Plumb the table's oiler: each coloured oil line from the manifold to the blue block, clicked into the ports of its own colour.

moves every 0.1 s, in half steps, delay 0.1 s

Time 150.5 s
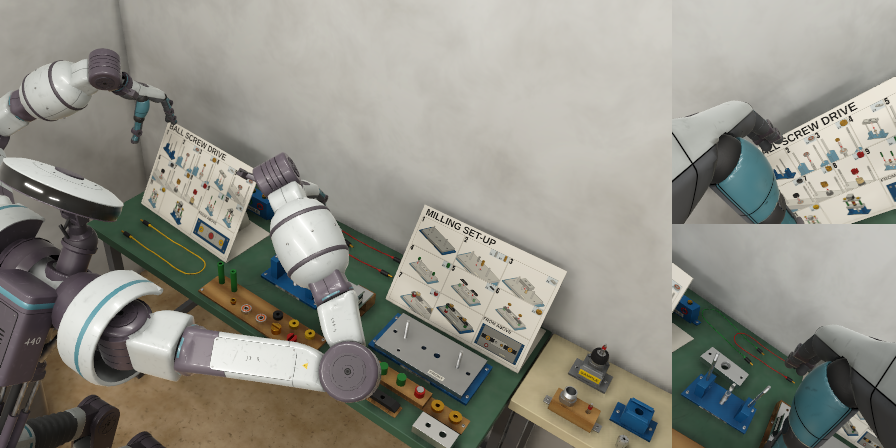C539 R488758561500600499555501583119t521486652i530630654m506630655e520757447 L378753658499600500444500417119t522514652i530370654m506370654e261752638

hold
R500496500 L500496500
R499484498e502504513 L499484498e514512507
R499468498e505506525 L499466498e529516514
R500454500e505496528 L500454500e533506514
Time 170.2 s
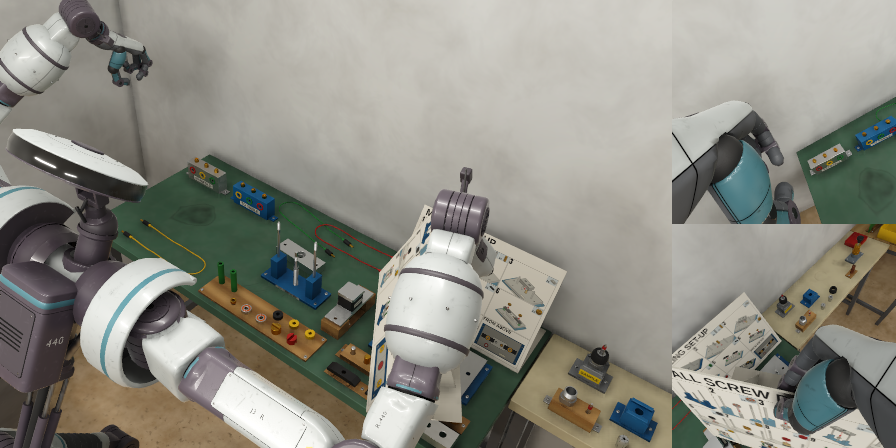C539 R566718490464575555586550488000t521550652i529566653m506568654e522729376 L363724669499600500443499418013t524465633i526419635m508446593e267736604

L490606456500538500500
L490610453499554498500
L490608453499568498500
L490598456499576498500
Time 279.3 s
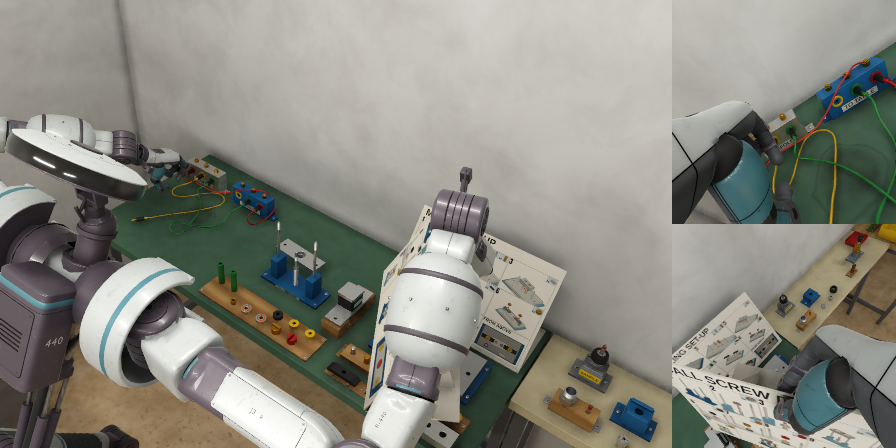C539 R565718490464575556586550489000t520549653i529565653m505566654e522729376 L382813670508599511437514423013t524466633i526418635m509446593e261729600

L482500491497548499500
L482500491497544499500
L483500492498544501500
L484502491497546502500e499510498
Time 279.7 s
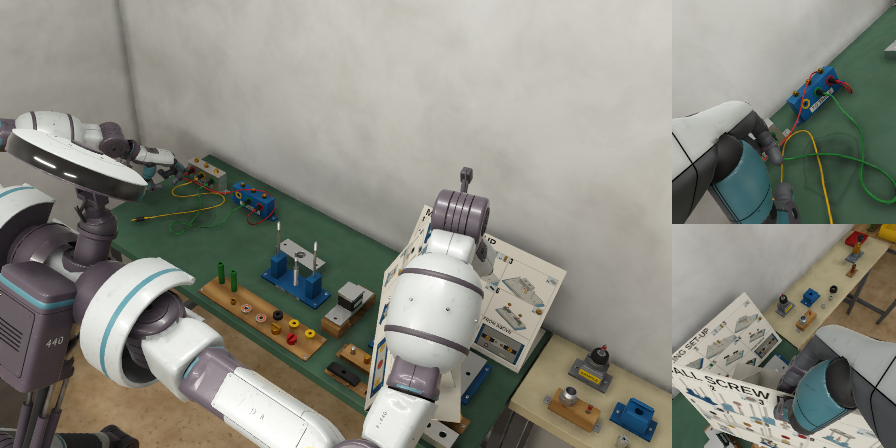C539 R565718490464575556586550489000t520549653i529565653m505566654e522729376 L379813668510599506416512448013t524466633i526418635m509446593e257730596

Re505504504 L484504491498548504500e502518503
L484502491498550504500e506520506
L482502488498554504500
L479506483498564504500
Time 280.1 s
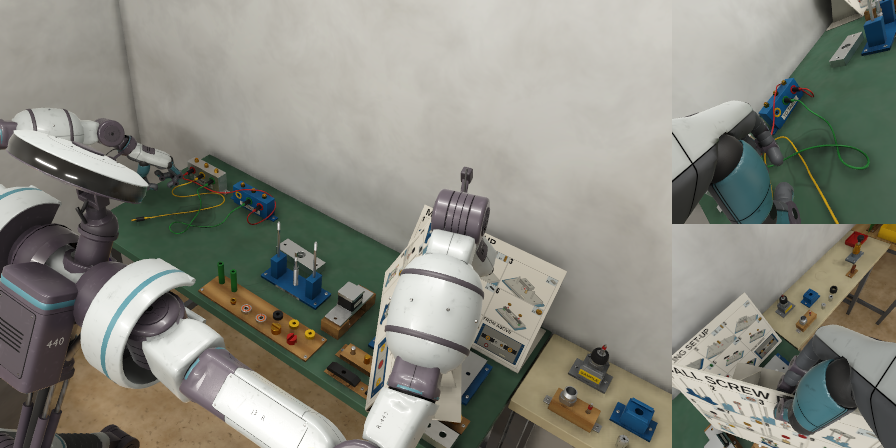C539 R566718490464575556586550489000t520549653i529565653m505566654e522730377 L375814665509600502403509480013t524466633i526418635m509446593e257733596

L479506483499574506500
L476510482499578506500
L476512482500580507500
L475516481500582507500e554498541
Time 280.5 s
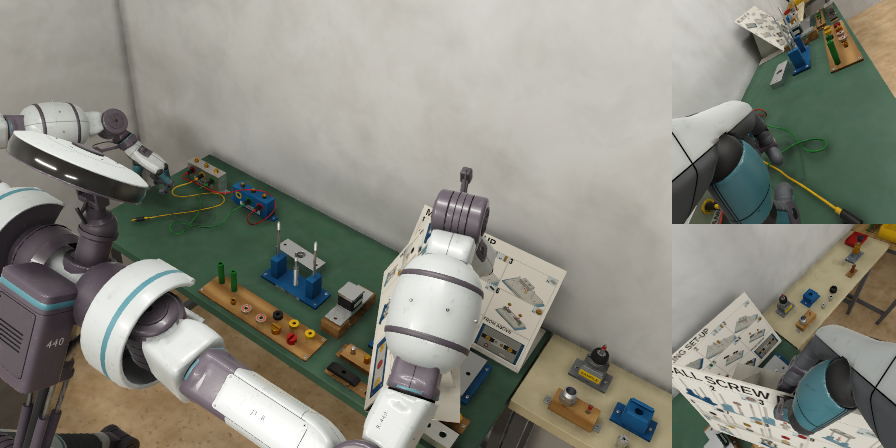C539 R566718490464575556586550489000t520549653i529565653m505566654e522730377 L370815661506600499405506531013t524466633i526418635m509446593e262734601

L476520482502584506500e561494543
L476528482502582506500
L476538482503578508500
L477552484504570507500
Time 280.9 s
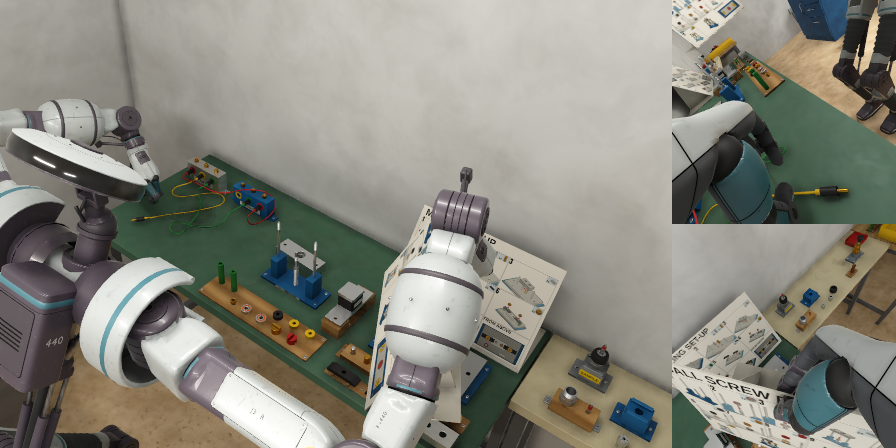C539 R566718490464575555586550489000t520549653i529565653m505566654e522729376 L365820657503600499438503578013t524466633i526418635m509446593e272734608

L481556489503554505500
L488552493501530504500
L494536499e519504511
hold
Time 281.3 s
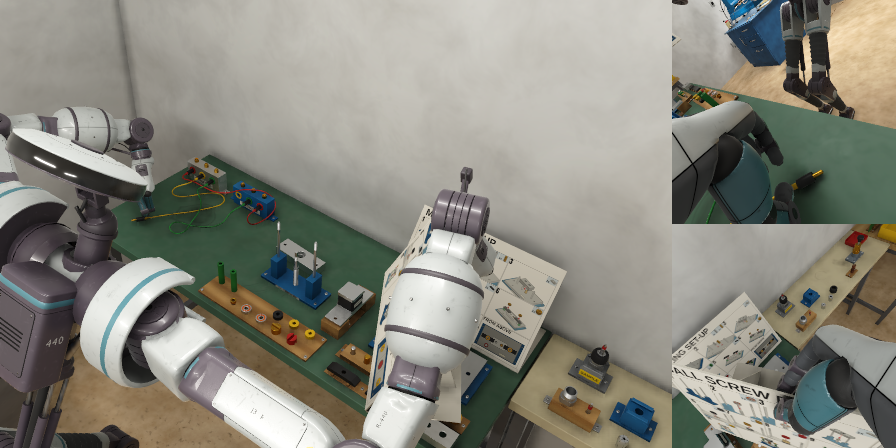C539 R566718490464575556586550489000t520549653i529565653m505566654e522729376 L362830655501600500465500594013t524466633i526418635m509446593e279737612

hold
hold
hold
L493512497
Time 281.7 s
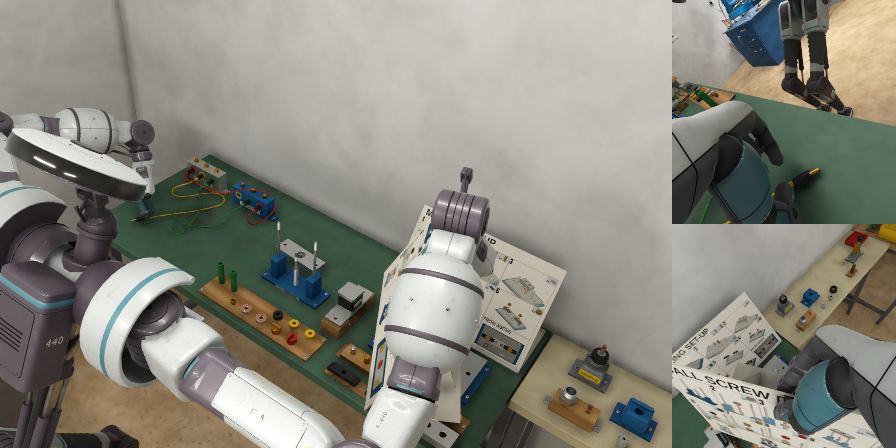C539 R566718490464575556586550489000t520549653i529565653m505566654e522729376 L362831655500600500465500594013t524466633i526418635m509446593e280737613

L488524496
L488534496
L494536499
L499532498
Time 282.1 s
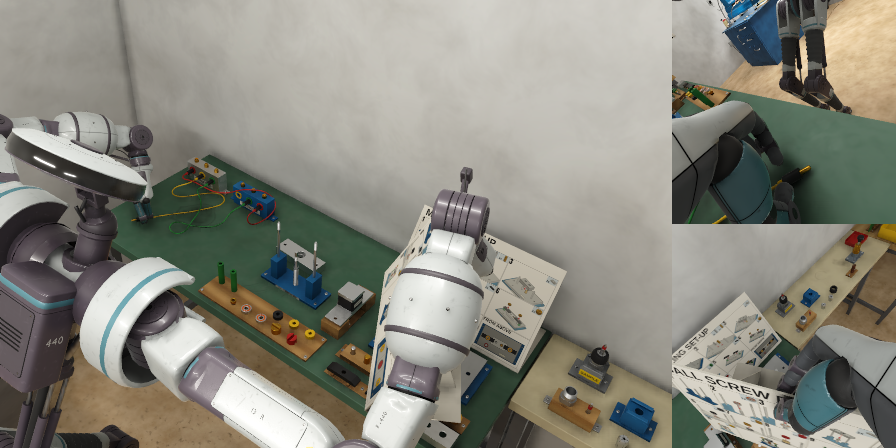C539 R566718490464575556586550489000t520549653i529565653m505566654e522729376 L360836654500600500465500594013t524466633i526418635m509446593e280738613

L500524500
L500510500
hold
Lt500498499i500501500m500500499
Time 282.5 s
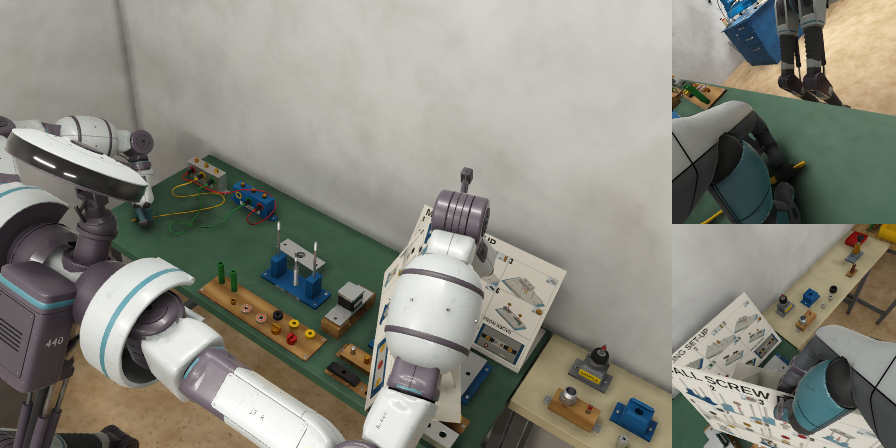C539 R566718489464575556586550489000t520549653i529565653m505566654e522729376 L360839654500600500465500594013t524466633i526419634m509446593e281740613

Lt501494498i501505499m500500496
L498506501t501490496i502509497
Lt502484494i503515494m500500496
L498502501t502481492i503517492m500500496
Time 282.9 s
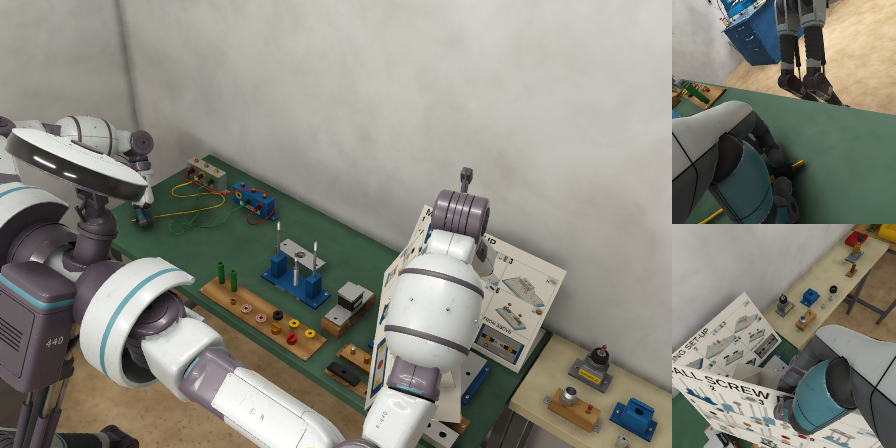C539 R566718490464575556586550489000t520549653i529565653m505566654e522729376 L360840654500600500465500594002t525458630i528426632m509446589e281740613

Lm500500496
Lt502484494i503516493m500500496
Lt502484493i503518492m500500496
Lt502483492i500519490m500500496
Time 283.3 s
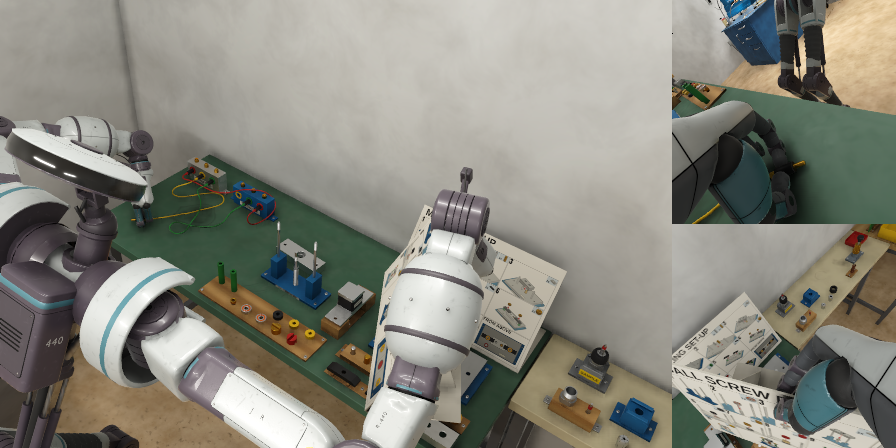C539 R566718490464575556586550489000t520549653i529565653m505566654e522729376 L360840654500600500465500594000t525454630i534428632m509446584e281740613

L500502500t503482491i496518491m500500496
hold
Lt505482491i502519489m500499498
hold
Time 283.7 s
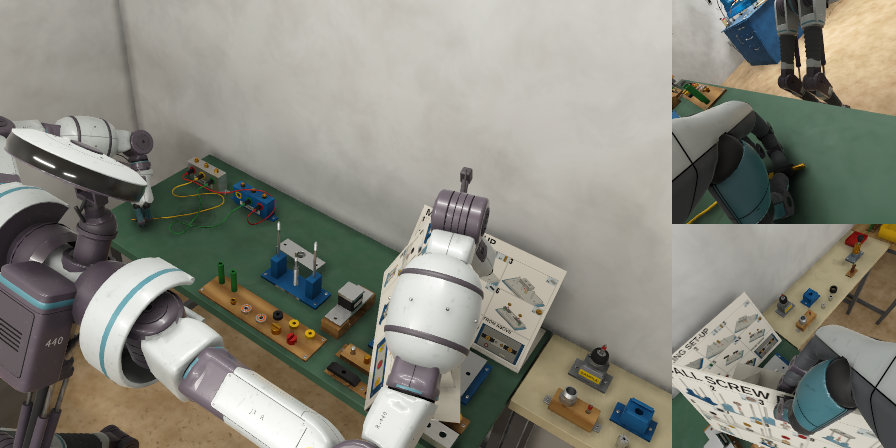C539 R565718490464575556586550489000t520549653i529565653m505566654e522729376 L360839654500600500465500594000t523454631i529428634m509446579e281740613

hold
L501490502
L504472502
L516440506e502476503
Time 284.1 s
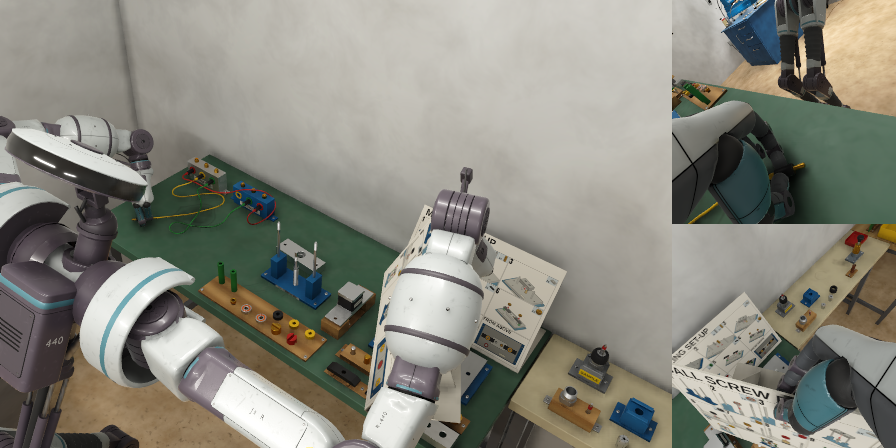C539 R566718490464575556586550489000t520549653i529565653m505566654e522729376 L360838654500600500465500594000t523454631i528428635m509445579e281740613

L533416509500496500500e505468504
L556410515502476499500e505472504
L570424518503454501500t505482490i503520487e500478500
L571444519501436502500e492486496
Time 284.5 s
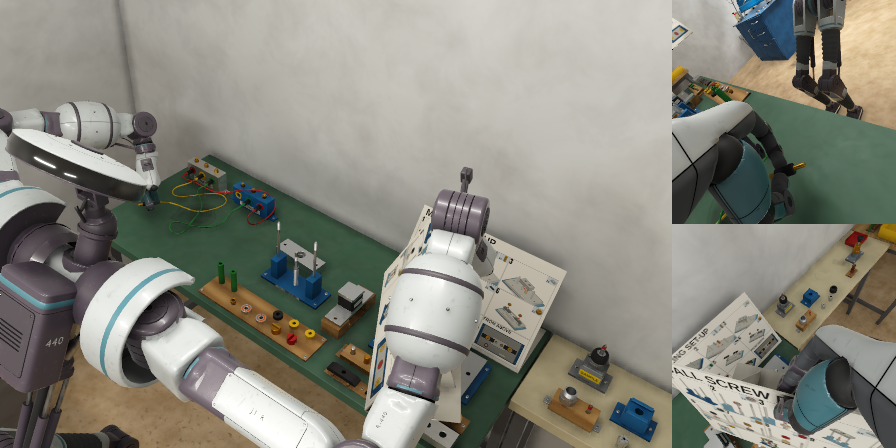C539 R566718490464575556586550489000t520549653i529565653m505566654e522729376 L368822657500600501455499589000t523454631i528428635m509445579e281735614

L564462517503426501500e481488489
L555476513503422501500e473490485
L551482511504420502500e472486483
L548490506504420502500e475486485
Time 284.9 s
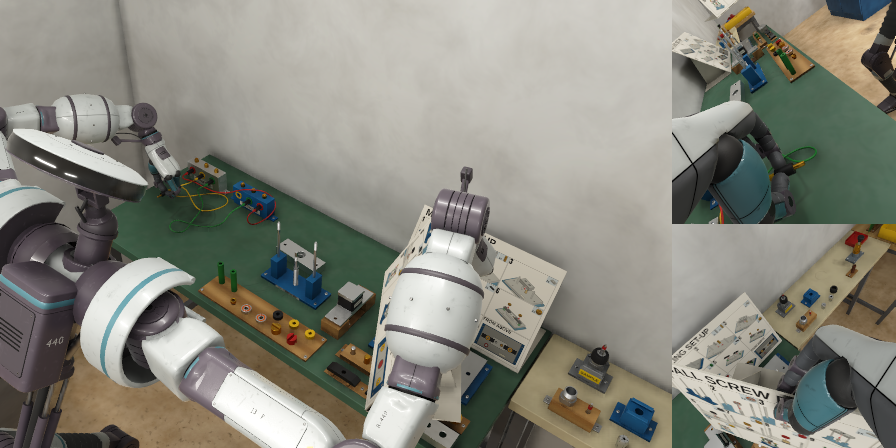C539 R566718490464575556586550489000t520549653i529565653m505566654e522730376 L381815660496600502417496555000t524454631i527428634m509445579e279732612

L548490506503422501500
L541496506503426501500
L538498506503430501500
L535500505501432502500
